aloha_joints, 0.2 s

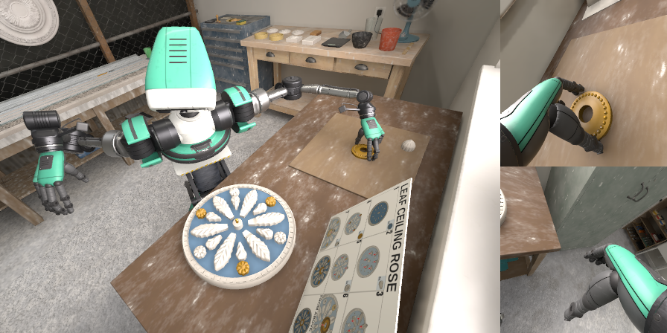R joints 112 129 -42 137 108 -95 33, 284 -414 1021, -2 2 -100, 93 -36 -2, 96, tips 15 -12 123, 21 106 124, 4 107 126, -12 107 121, -28 104 102. L joints 116 105 -94 82 113 -65 -46, 443 621 824, 2 0 -100, -95 30 -2, 96, tips 16 12 123, 24 -105 125, 7 -106 125, -10 -40 66, -21 -39 59. Torso joints 109. Base. Camera 930 -107 1486, -68 27 -68, 45 89 -10
[2.033, 1.828, -1.635, 1.423, 1.979, -1.142, -0.796, 1.00, 0.016, 0.012, 0.123, 0.024, -0.105, 0.125, 0.007, -0.106, 0.125, -0.010, -0.040, 0.066, -0.021, -0.039, 0.059, 1.958, 2.246, -0.730, 2.385, 1.890, -1.656, 0.579, 1.00, 0.015, -0.012, 0.123, 0.021, 0.106, 0.124, 0.004, 0.107, 0.126, -0.012, 0.107, 0.121, -0.028, 0.104, 0.102, 0.109, 0.000, 0.000, 0.000]

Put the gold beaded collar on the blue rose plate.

[2.033, 1.829, -1.636, 1.424, 1.980, -1.140, -0.797, 1.00, 0.015, 0.009, 0.124, 0.024, -0.104, 0.125, 0.006, -0.105, 0.125, -0.010, -0.040, 0.066, -0.022, -0.040, 0.059, 1.958, 2.246, -0.730, 2.385, 1.890, -1.656, 0.579, 1.00, 0.015, -0.012, 0.123, 0.021, 0.106, 0.124, 0.004, 0.107, 0.126, -0.012, 0.107, 0.121, -0.028, 0.104, 0.103, 0.109, 0.000, 0.000, 0.000]
